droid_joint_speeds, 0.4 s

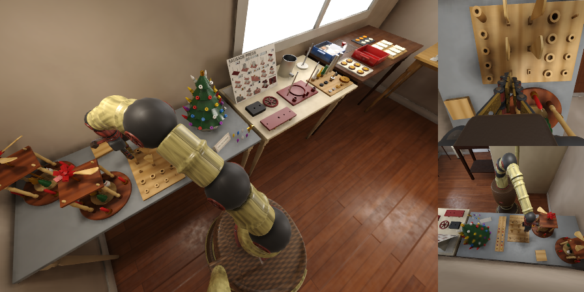R joints -37 43 5 75 0 56 117, 606 440 848, 0 1 -100, -98 -18 0, 3. Torso joints 112. Base. Camera 43 170 1589, 50 -21 -84, -38 -92 1

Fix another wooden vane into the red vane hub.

[0.02, -0.09, -0.03, 0.02, 0.06, 0.07, -0.10, 1.00, 0.000, 0.000, 0.000, 0.000]
